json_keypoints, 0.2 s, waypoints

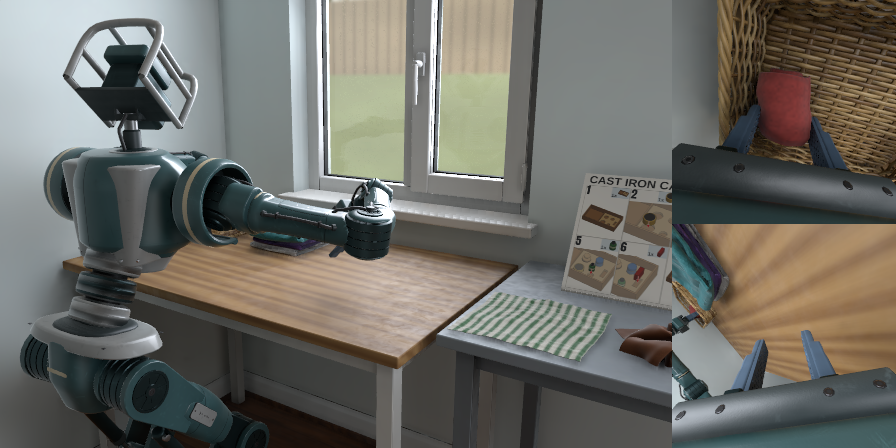R 406 -261 868, 11 69 -71, -35 -65 -68, 42. L 614 427 809, 2 18 -98, -8 -98 -19, 56. Base. Camera -847 -1060 1291, 82 51 -24, 53 -85 -1
{"right": {"points": [392.7, -344.3, 953.7, 416.8, -241.3, 889.1, 395.4, -281.2, 847.0]}, "left": {"points": [611.1, 404.9, 927.3, 610.8, 389.9, 802.3, 616.7, 464.0, 816.4]}, "base": [0.0, 0.0, 0.000]}

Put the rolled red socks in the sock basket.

{"left": {"points": [611.5, 403.3, 927.9, 610.3, 380.1, 802.7, 617.0, 464.2, 816.2]}}
